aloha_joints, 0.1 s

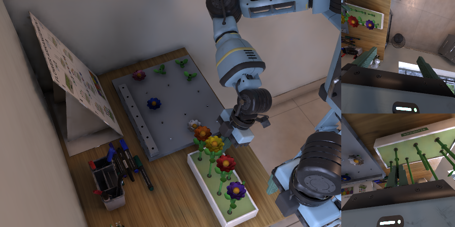R joints 83 36 -102 116 43 -75 90, 426 -133 138, 40 0 -92, 0 100 0, 6. L joints 119 35 -90 83 -75 103 -130, 501 208 466, 0 0 -100, 0 100 0, 110. Torso joints 508. Base. Camera 812 362 1178, -24 -53 -81, -91 41 -1
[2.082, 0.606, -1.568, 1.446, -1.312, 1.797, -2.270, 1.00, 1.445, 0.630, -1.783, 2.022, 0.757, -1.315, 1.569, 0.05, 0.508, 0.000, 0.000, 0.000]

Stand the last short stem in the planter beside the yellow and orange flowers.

[2.082, 0.606, -1.568, 1.446, -1.311, 1.797, -2.270, 1.00, 1.431, 0.627, -1.788, 2.009, 0.742, -1.304, 1.569, 0.00, 0.508, 0.000, 0.000, 0.000]
